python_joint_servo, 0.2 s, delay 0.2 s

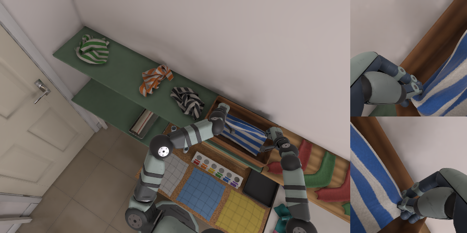R joints 127 19 57 64 43 -17 -52, 681 -116 513, 15 6 -99, 93 34 16, 0, tips 14 44 103, 20 48 107, 4 34 102, -11 38 102. L joints 131 15 58 70 58 -6 -31, 663 127 514, 15 0 -99, -99 -3 -15, 0, tips 17 -39 104, 18 -46 107, 3 -37 105, -10 -38 102. Torso joints 837. Base. Camera 130 148 1431, 39 17 -91, 52 -85 6
right.servo_j([2.222, 0.328, 0.998, 1.121, 0.758, -0.296, -0.902])
right.gripper.move(0.000)
right.move_thumb(0.014, 0.044, 0.103)
right.move_index(0.020, 0.048, 0.107)
right.move_middle(0.004, 0.034, 0.102)
right.move_ring(-0.011, 0.038, 0.102)
left.servo_j([2.279, 0.263, 1.010, 1.216, 1.005, -0.097, -0.543])
left.gripper.move(0.000)
left.move_thumb(0.017, -0.039, 0.104)
left.move_index(0.018, -0.046, 0.107)
left.move_middle(0.003, -0.037, 0.105)
left.move_ring(-0.010, -0.038, 0.102)
torso.move(0.837)
base.move(0.000, 0.000, 0.000)

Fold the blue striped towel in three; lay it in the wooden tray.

right.servo_j([2.175, 0.278, 0.976, 1.043, 0.755, -0.291, -0.881])
right.move_thumb(0.017, 0.070, 0.088)
right.move_index(0.015, 0.022, 0.095)
right.move_middle(0.004, 0.031, 0.100)
right.move_ring(-0.011, 0.039, 0.102)
left.servo_j([2.227, 0.230, 0.985, 1.142, 0.969, -0.106, -0.567])
left.move_thumb(0.017, -0.068, 0.088)
left.move_index(0.015, -0.023, 0.096)
left.move_middle(0.004, -0.029, 0.100)
